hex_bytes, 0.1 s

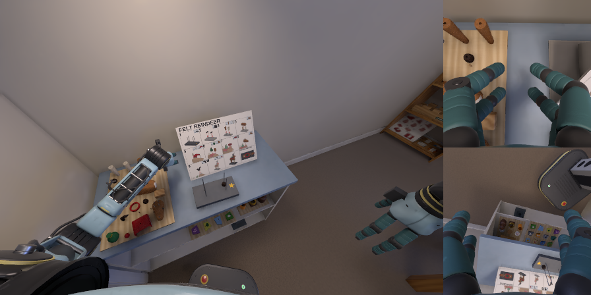R 412 422 113, -1 100 0, -80 -1 -60, 112, tips 19 -66 131, 19 66 131, -19 66 131, -19 -66 131. L -274 586 446, -23 82 53, 93 1 38, 30, tips 19 23 131, 19 -23 131, -19 -23 131, -19 23 131. Base. Camera 727, 0 73 68, 100 0 0

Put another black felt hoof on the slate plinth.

8008008008008008000008008008008008008008008008008008008008637178B385181E77ABBC800800800800800800800800800800800800800800800
